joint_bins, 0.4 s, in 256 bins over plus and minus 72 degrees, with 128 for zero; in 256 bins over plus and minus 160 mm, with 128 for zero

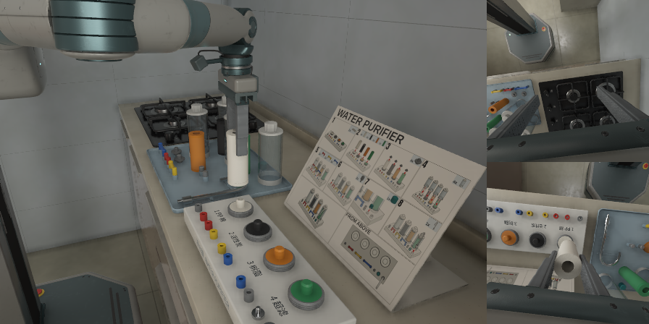R joints 93 68 -99 111 -91 84 -135, 530 -424 214, 0 0 -100, 5 100 0, 48. L joints 124 77 -90 126 -62 112 -125, 380 414 452, 0 0 -100, 0 100 0, 128. Torso joints 785. Base. Camera 239 -1180 532, 34 85 -40, 93 -38 -1

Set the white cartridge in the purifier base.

125 129 128 128 125 124 128 83 128 128 128 128 128 128 128 255 128 128 128 128
